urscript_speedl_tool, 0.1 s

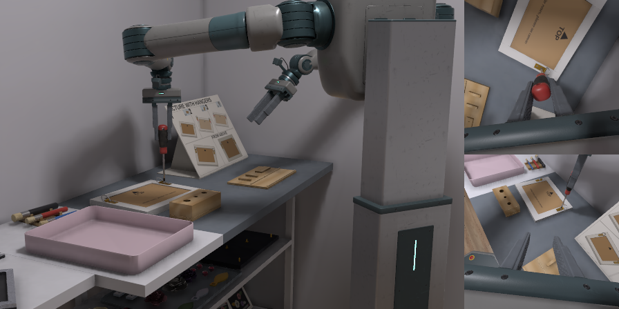R 80 336 2134, -64 71 -29, -41 1 91, 50. L -237 392 2105, 0 100 0, -100 0 -7, 32. Base. Camera 580, 0 21 98, 100 0 0

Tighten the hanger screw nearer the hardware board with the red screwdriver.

speedl(in_tool([0.000, 0.000, 0.000, 0.00, 0.00, 0.00]), a=5) # right
rq_move(155) # right
speedl(in_tool([-0.002, -0.014, 0.000, 0.09, 0.03, 2.09]), a=5) # left
rq_move(254) # left
set_base([0.000, 0.000, 0.00])
